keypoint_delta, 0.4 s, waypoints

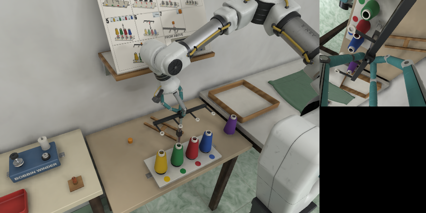R 92 540 644, 34 92 19, -48 -1 88, 11, tips 0 -25 198, 4 3 199, -3 4 198. Camera 787, 1 63 78, 100 -2 0

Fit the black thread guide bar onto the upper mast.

R501507497506502488489500518t500525491i469480482m530481483
